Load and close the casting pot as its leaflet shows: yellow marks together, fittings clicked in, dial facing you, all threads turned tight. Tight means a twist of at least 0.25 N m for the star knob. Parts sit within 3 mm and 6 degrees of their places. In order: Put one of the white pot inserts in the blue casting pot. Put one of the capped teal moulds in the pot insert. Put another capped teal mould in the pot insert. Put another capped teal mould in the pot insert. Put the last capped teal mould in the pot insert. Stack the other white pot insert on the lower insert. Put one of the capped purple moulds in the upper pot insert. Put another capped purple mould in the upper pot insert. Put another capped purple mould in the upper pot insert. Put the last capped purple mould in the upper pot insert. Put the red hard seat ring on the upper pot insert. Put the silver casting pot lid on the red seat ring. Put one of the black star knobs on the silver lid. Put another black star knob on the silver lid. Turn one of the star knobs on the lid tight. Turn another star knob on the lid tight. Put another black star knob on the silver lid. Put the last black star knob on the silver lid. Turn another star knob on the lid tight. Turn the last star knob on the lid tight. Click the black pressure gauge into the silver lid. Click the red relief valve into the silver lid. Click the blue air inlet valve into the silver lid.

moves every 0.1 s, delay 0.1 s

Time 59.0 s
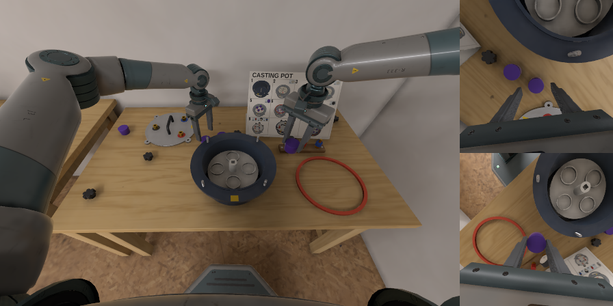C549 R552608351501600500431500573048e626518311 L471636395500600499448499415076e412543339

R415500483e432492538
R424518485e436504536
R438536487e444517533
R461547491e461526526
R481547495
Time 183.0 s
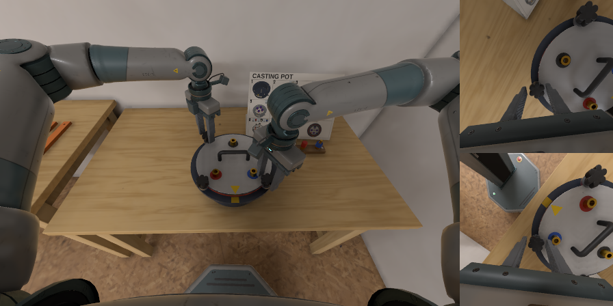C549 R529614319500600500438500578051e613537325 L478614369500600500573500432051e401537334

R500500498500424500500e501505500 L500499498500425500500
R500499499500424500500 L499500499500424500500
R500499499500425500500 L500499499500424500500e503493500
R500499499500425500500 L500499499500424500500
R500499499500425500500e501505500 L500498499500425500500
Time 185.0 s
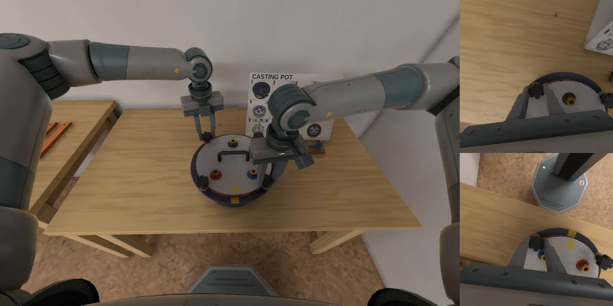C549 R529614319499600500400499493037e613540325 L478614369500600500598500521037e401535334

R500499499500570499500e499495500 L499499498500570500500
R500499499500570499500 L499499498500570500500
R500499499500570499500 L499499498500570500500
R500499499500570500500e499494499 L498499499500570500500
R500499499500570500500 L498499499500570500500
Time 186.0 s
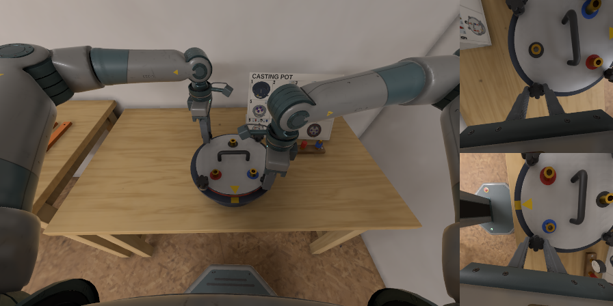C549 R529614319500600500528500596037e612536325 L479614369500600500486500401037e400539335

R499499499500570500500 L498499500500570500500
R499499499500570500500e502495499 L498499500500570500500
R499499499500570500500 L498499500500570500500e502503501
R499499499500570501500 L498499500500570500500
R499499499500569501500 L498499500500570500500
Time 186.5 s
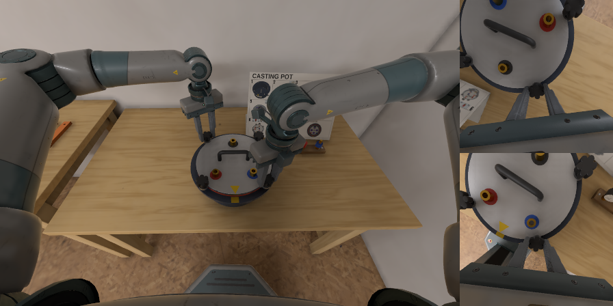C549 R529614319501600500595499531037e612533325 L478614368500600500410500456037e400541335

R499499499500569501500 L498499501500570500500
R499499499500570501500e500497499 L498498501500569500500
R499499499500570500500 L499498501500569500500
R499499499500570500500 L499498501500569500500
R499498499500566500500e500495499 L499498501500566500500
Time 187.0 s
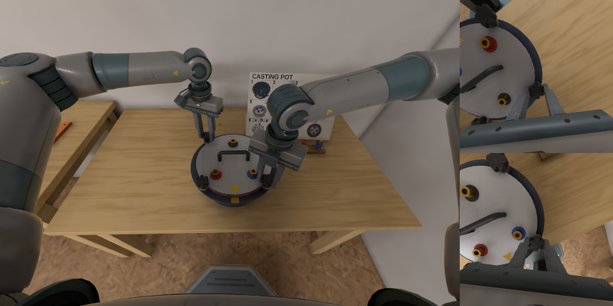C549 R529615319500600500580499440037e612532325 L478614368500600500412500548037e400543335

R499498499500548500500 L499498500500549500500
R499498499501528500500
hold
hold
hold
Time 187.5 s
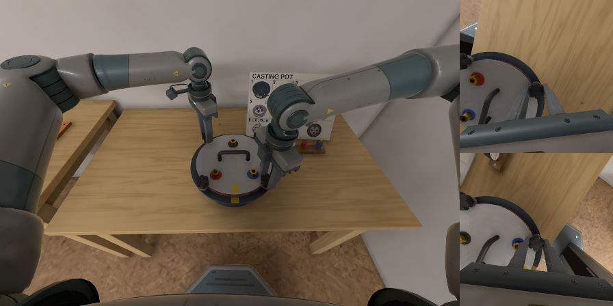C549 R529614319500600500539500408037e612530325 L478614368500600500448500586037e400544335

L500498500500500500500
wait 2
R499498499500487500514 L500498500500487500514
R499498499500473500500 L500498500500473500500e503497501
R500499499500453500500 L500499499500454500500
R501500499500439501500e503505499 L500499499500440500500
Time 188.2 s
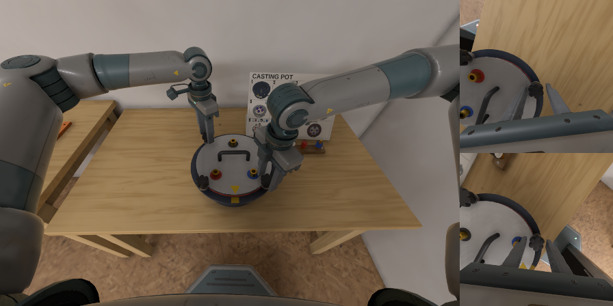C549 R529614319500600500548499412051e612531325 L478614369500600500440500580051e400544335

R501500499500430501500 L500499499500430500500
R500499499500426501500 L500499499500426500500
R500499499501425500500e501506501 L500499499500425500500e500496499
R499499499501425500500 L500499499500424500500
R500499499501425500500 L500499499500424500500
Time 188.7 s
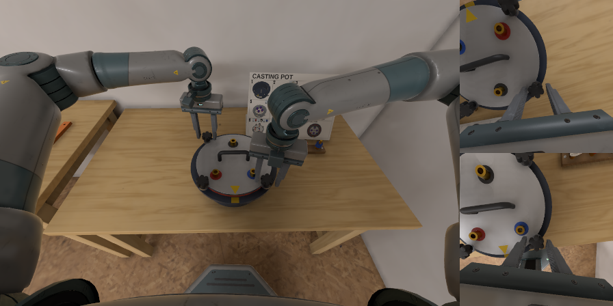C549 R529614319500600499599500485051e612533325 L478614369500600500400500502051e400542335

R500499499500424500500e500507501 L499499499500424500500
R500500499500424500500 L500499499500425500500
R500500499500424500500e501505500 L500499499500425500500e501494500
R500500499500425500500 L500499499500425500500
R500499499500425500500 L500499499500424500500
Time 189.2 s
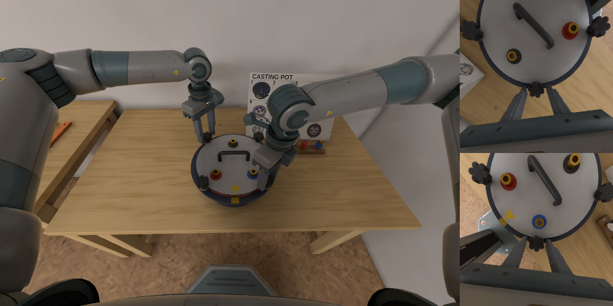C549 R529615319500600500563500578051e612535325 L478614369500600500448500415051e400540335

R500498499500425500500e501505500 L500499499500424500500
R500499499500424500500 L500499499501424500500
R500499499500424500500 L500499499501425500500
R500499499500424500500e501505501 L500499499501425500500e502493499
R500499499500425500500 L500499499500425500500
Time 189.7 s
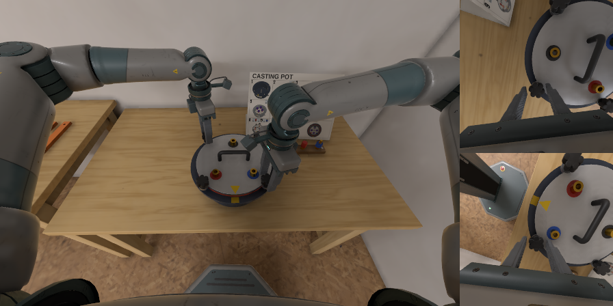C549 R529614319500600500464500593051e613537325 L478614369500600500548500412051e401538334

R500499499500425500500 L500499499500424500500
R500500498500425500500e501505500 L500499499500424500500
R500500499500424500500 L500499499500424500500
R499499499500424500500 L500499499500425500500e503493500
R499499499500424500500 L500498499500425500500
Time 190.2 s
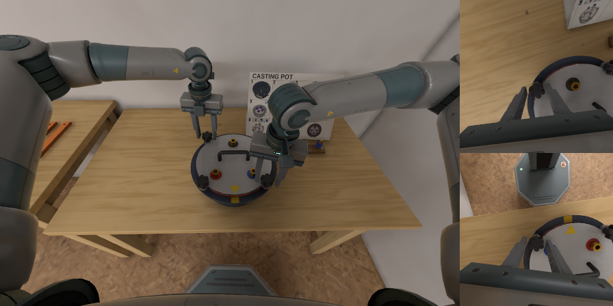C549 R529614319500600500401500516051e613539325 L478614369500600500600500498051e401535334

R499499499500425500500e499504501 L500499499500425500500
R500500499500429500500 L499499498500428500500
R500499499501448500500 L499499499500447500500
R500499499501470500500
L500499499
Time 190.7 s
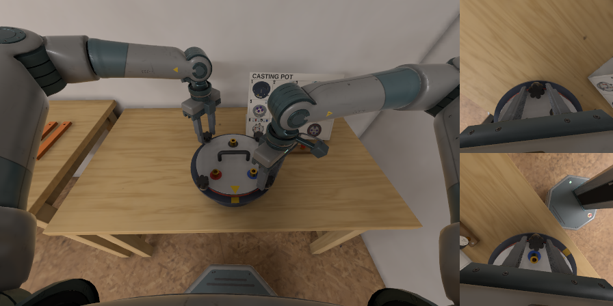C549 R529614319500600500432499427051e613540326 L478614369500600500557500582051e402532334

hold
hold
hold
R500499499500512500460 L500499499500512500460
R500499499500527500460 L500499499500526500460
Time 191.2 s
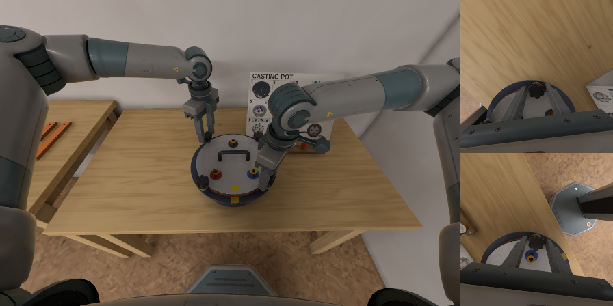C549 R529614319500600500440500420051e613541326 L478614369500600500549500587051e402532334

R500499499500546500460e498498500 L500499499500546500460
R500499499500560500490 L500499499500560500490
R500499498500570500490e499494500 L499499499500570500490e500506501
R500499498500574500490 L499499499500574500490
R500499498500575500500 L499499499500575500500
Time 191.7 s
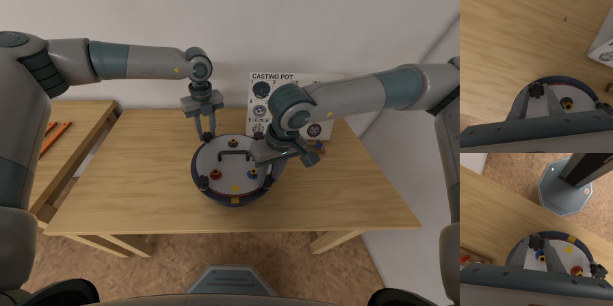C549 R529614319500600500403500477038e613540325 L478614369500600500593500536037e402534334

R499499498499575500500e498497500 L499499499500576500500
R499499498499575500500 L499499498500576500500
R499499498500576500500e499494500 L499499498500576500500
R499499498500576500500 L498499499500575500500
R499499498500576500500 L498499499500575500500
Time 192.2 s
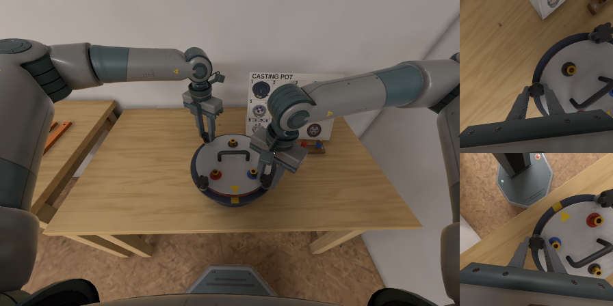C549 R529614319500600500431500572038e613538325 L478614369500600500578500437037e401537334

R499499499500576500500e501496499 L498499499500575500500e500506501
R499499499500575500500 L498499499500576500500
R499499499500575500500 L498499499500576500500
R499499499500575500500e502494499 L498499499500576500500
R499499499500576500500 L498499500500575500500
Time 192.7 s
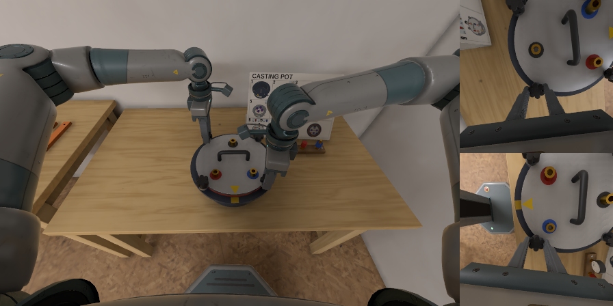C549 R529614319500600500528500596038e612536325 L478614369500600500485500401037e400539335

R499499499500576500500 L498499500500575500500
R499499499500576500500 L498499500500575500500e501505501
R499499499500576500500 L498499500500576500500
R499499499500576500500e500494499 L498498500500576500500
R499499499500575500500 L498498500500576500500
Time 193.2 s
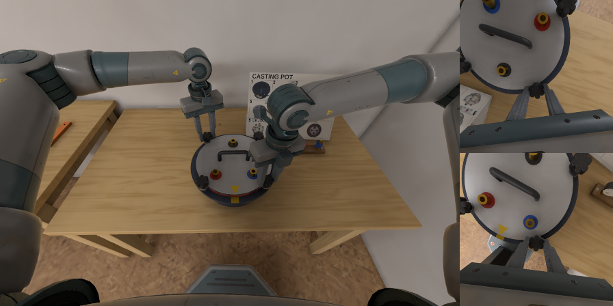C549 R529614319500600500597500524038e612534325 L478614368501600500407500464037e400541335

R499499499500575500500 L498498500500575500500
R499499499500575500500e500495499 L499498500500575500500e502503501
R499498499500576500500 L499498500500575500500
R499498499500572500500 L499498500500572500500
R500498499500553500500 L499498500500553500500
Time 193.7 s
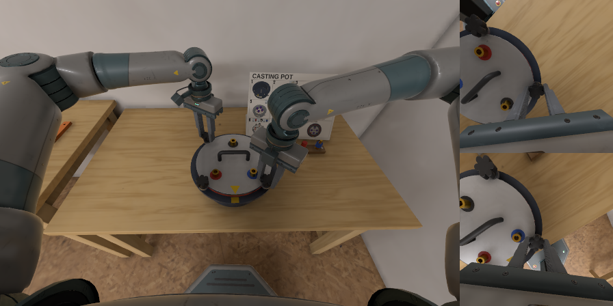C549 R529614319500600500570500428038e612531325 L478614368500600499421500562037e400543335

hold
hold
hold
hold
hold
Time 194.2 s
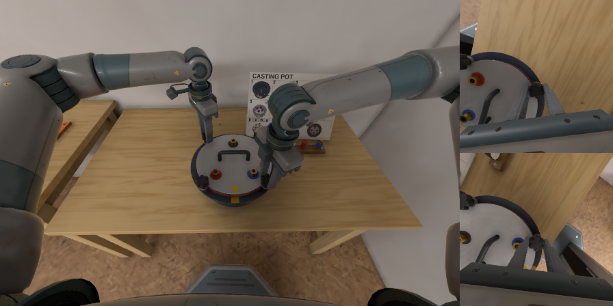C549 R529614319500600500540500408038e612531324 L478614368500600499449500586037e400544335

hold
hold
R500497499
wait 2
R500497499500488500513 L500498500500487500514
R500497499500474500500e499499500 L500498500500473500500
R500498498500455500500 L500499499500454500500
R500500498500440500500 L500500499500440500500e501496500
R500500499501430500500 L500500499500430500500
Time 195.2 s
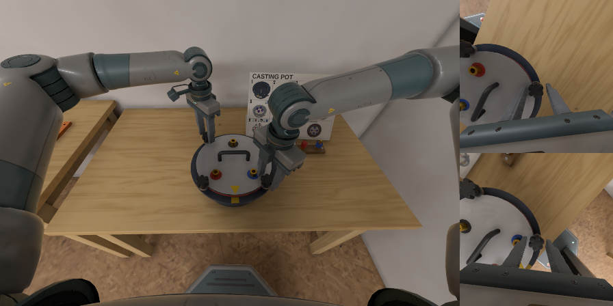C549 R529614319500600500560500420051e612531324 L478614369500600499431500572051e400543335

R500500499501426500500e499507501 L500499499500426500500
R499499499501425500500 L500498499500425500500
R499499499500425500500 L500499499500425500500
R500499499500425500500e501504500 L499499499500425500500
R500499499500425500500 L500499499500424500500
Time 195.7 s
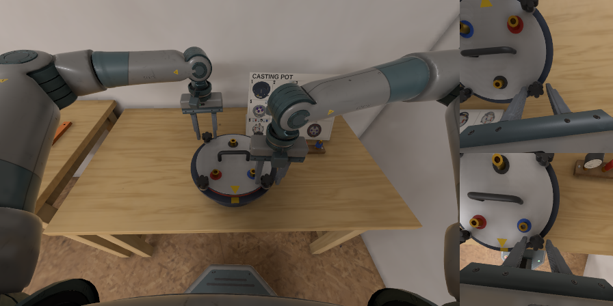C549 R529614319500600500600500506051e612533325 L478614369500600499402500481051e400541335

R500499499500424500500 L500499499501424500500e501496500
R500499499500424500500 L500499499501424500500
R500499499500424500500 L500499499500425500500
R500499499500425500500e501507500 L500499499500425500500e503494501
R500499499500425500500 L500499499500425500500
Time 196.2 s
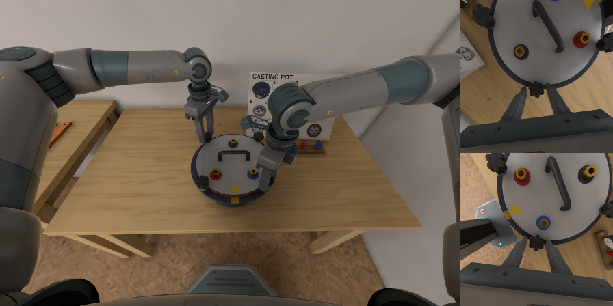C549 R529614319500600500545500589051e613535325 L478614369500600500467500406051e400540335

R500499499500425500500e501505500 L500499499500424500500
R499499499500424500500 L500499498500424500500
R499500499500424500500e500505501 L500499499500424500500
R499500499500424500500 L500499499501425500500
R500500499500425500500 L500499499501425500500
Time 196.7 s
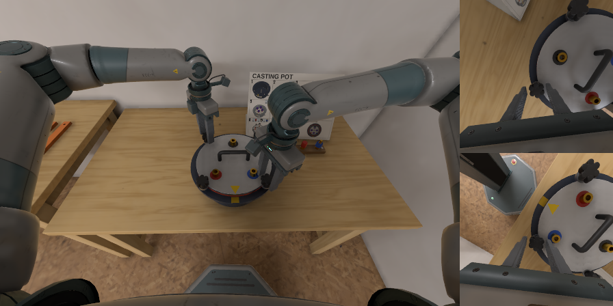C549 R529614319500600500445500584051e613537325 L478614369500600500565500424051e401537335

R500499499500425500500e501505500 L500499499501425500500e503493500
R501499499500425500500 L500499499500425500500
R500499499500424500500 L500498499500424500500
R500499499500424500500e501504500 L500498499500424500500
R500499499500424500500 L500498499500424500500
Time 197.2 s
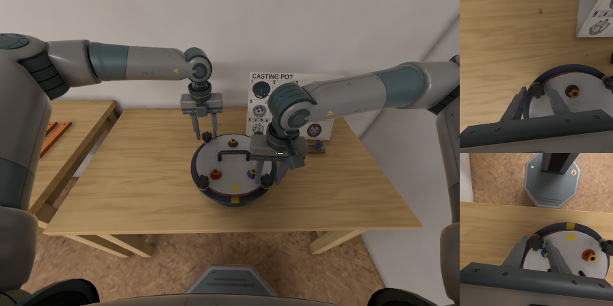C549 R529614319500600500400500495051e613539325 L478614369500600500598500518051e401534334

R500499499500428500500 L499499499500428500500e503493500
R500499499500448500500 L499499499500448500500
L500499499500471500500
R500499499501489500500 L500499499500489500500
hold
